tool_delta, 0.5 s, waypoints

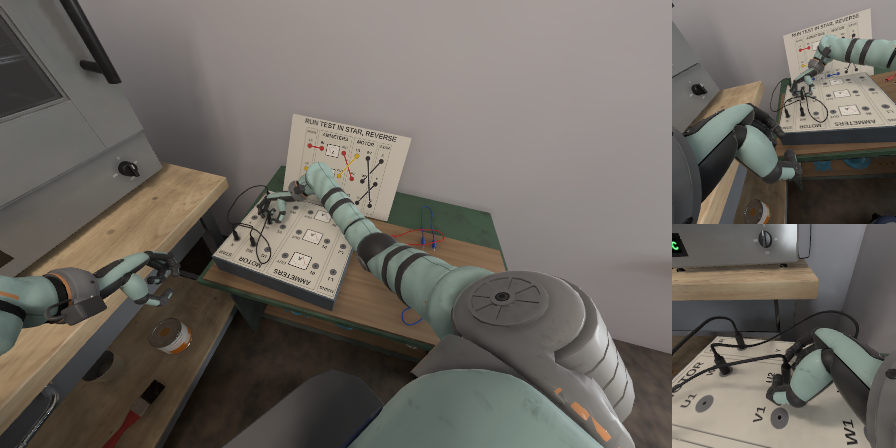R -160 515 451, -32 69 -65, -87 4 48, 12, tips 14 22 91, 14 57 92, 5 37 62. L -244 388 179, 47 88 8, 17 0 -98, 11, tips 14 -22 90, 14 -57 92, 6 -36 62. Base. Head -36 41. Camera 612, 7 75 66, 100 -9 0

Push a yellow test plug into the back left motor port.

R512471437495487505501t500500500i500501500m500500501 L500500500500500500499t500500500i500500500m500500500 E500500
